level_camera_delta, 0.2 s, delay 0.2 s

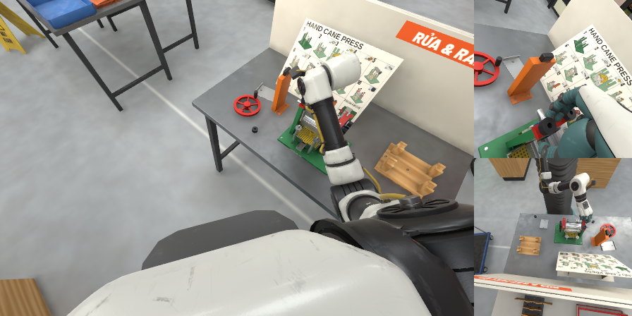R 243 514 517, 0 100 0, 12 0 99, 37, tips 15 23 124, 24 73 126, 7 77 128, -10 40 66, -21 39 60. Base. Camera 732, 0 87 48, 100 0 0

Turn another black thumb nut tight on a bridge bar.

R516500483500500500485t500500500i499496499m499494498r500500500l500500500 B500500500
